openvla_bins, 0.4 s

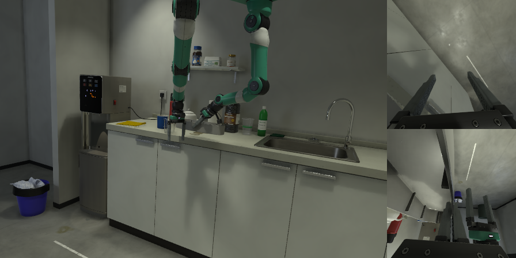R 6 -16 1573, -63 60 50, -56 10 -82, 3. L -103 58 1535, -6 98 17, -86 3 -51, 80. Base. Camera 1242, 6 -98 -17

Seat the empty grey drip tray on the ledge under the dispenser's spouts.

128 128 128 128 128 128 0 128 128 128 128 128 128 255 128 128 129
